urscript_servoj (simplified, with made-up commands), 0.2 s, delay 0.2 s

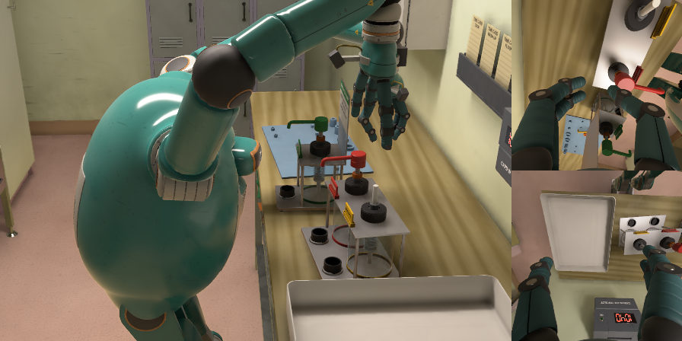R joints 4 139 33 86 139 -107 -67, 342 -352 450, 0 0 -100, 0 100 0, 126, tips 0 -75 146, 12 74 147, -12 74 147. L joints 122 35 -80 77 -69 94 -100, 479 -13 286, 5 0 -100, -98 -20 -5, 31, tips 0 25 145, 12 -24 147, -12 -24 146. Torso joints 472. Base. Camera 1 -1374 868, 12 89 -43, 99 -13 0
right: servoj([0.0651, 2.4226, 0.5723, 1.4990, 2.4316, -1.8711, -1.1683])
right: rq_move(0)
right: set_thumb([0.000, -0.075, 0.146])
right: set_index([0.012, 0.074, 0.147])
right: set_middle([-0.012, 0.074, 0.147])
left: servoj([2.1259, 0.6154, -1.3877, 1.3431, -1.2074, 1.6370, -1.7473])
left: rq_move(192)
left: set_thumb([0.000, 0.025, 0.145])
left: set_index([0.012, -0.024, 0.147])
left: set_middle([-0.012, -0.024, 0.146])
set_torso([0.472])
set_base([0.000, 0.000, 0.0000])

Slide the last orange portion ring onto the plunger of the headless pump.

left: servoj([2.0336, 0.8154, -1.4047, 1.3215, -1.2543, 1.6635, -1.8728])
left: set_index([0.012, -0.023, 0.147])
set_base([0.000, 0.000, -0.0001])
